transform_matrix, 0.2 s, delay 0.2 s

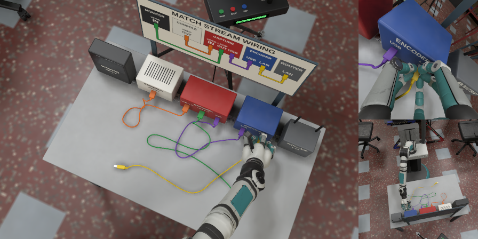R 815 -161 56, 75 3 -66, -17 -96 -24, 16, tips 0 -17 143, 12 -4 141, 8 10 141, -7 16 143, -16 -9 143. Base. Camera 386 -43 1403, 27 13 -95, 43 -90 0
matrix: 0.641 -0.168 0.749 0.815 -0.292 -0.956 0.034 -0.161 0.710 -0.241 -0.662 0.056; gripper: 0.016; thumb: 0.000 -0.017 0.143; index: 0.012 -0.004 0.141; middle: 0.008 0.010 0.141; ring: -0.007 0.016 0.143; little: -0.016 -0.009 0.143
base: 0.000 0.000 0.000

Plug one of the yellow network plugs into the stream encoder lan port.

matrix: 0.609 -0.162 0.776 0.817 -0.295 -0.955 0.032 -0.159 0.736 -0.249 -0.629 0.056; gripper: 0.000; thumb: 0.000 -0.014 0.140; index: 0.007 -0.003 0.137; middle: 0.004 0.005 0.137; ring: -0.004 0.005 0.137; little: -0.007 -0.002 0.137
